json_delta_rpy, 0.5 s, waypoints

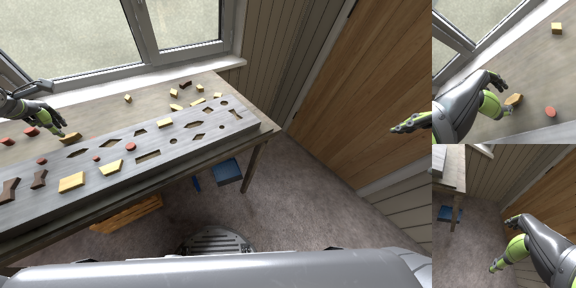R 278 -470 161, 1 0 -100, 99 -16 1, 96, tips 15 -12 123, 21 106 124, 4 106 125, -13 107 122, -28 104 102. L 466 516 72, 0 0 -100, -83 -55 0, 39, tips 15 -20 124, 24 -74 125, 7 -74 125, -10 -41 66, -22 -39 59. Base. Head -2 51. Camera 95 -3 424, 63 -3 -78, -4 -100 0

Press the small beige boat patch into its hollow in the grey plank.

{"right": {"position": {"x": 0.0, "y": 0.1, "z": 0.0}, "rotation": {"roll": 0.1, "pitch": 0.0, "yaw": 0.0}}, "left": {"position": {"x": 0.0, "y": 0.1, "z": -23.4}, "rotation": {"roll": 0.0, "pitch": 0.0, "yaw": -1.0}, "grip": 0.28, "thumb": {"thumb_x": 0.1, "thumb_y": -6.6, "thumb_z": 0.0}, "index": {"index_x": 0.0, "index_y": 7.3, "index_z": 0.0}, "middle": {"middle_x": 0.0, "middle_y": 7.3, "middle_z": 0.0}, "ring": {"ring_x": -0.1, "ring_y": 0.0, "ring_z": -0.6}, "little": {"little_x": 0.2, "little_y": 0.0, "little_z": 0.1}}}
